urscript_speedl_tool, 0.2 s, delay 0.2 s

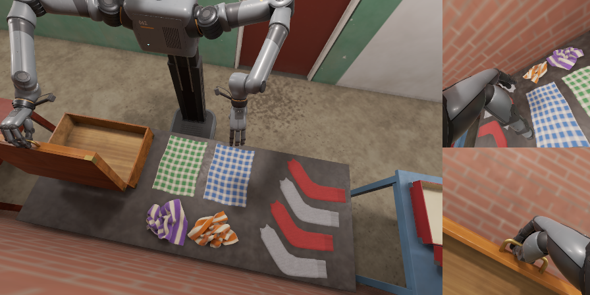R -713 737 319, 10 70 -70, -12 -69 -71, 0, tips 15 46 120, 24 51 123, 6 52 123, -12 46 118. L 76 817 425, 1 100 0, -3 0 100, 96, tips 17 13 122, 29 -106 123, 6 -107 125, -18 -107 121. Base. Camera 1999, 2 92 39, 100 -3 0

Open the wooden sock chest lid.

speedl(in_tool([-0.016, 0.078, 0.067, 0.26, -0.01, 0.05]), a=5) # right
rq_move(255) # right
set_thumb([0.000, 0.000, 0.000]) # right
set_index([0.000, 0.000, 0.000]) # right
set_middle([0.000, 0.000, 0.000]) # right
set_ring([0.000, 0.000, 0.000]) # right
speedl(in_tool([0.000, 0.000, 0.000, 0.00, 0.00, 0.00]), a=5) # left
rq_move(0) # left
set_thumb([0.000, 0.000, 0.000]) # left
set_index([0.000, 0.000, 0.000]) # left
set_middle([0.000, 0.000, 0.000]) # left
set_ring([0.000, 0.000, 0.000]) # left
set_base([0.000, 0.000, 0.00])
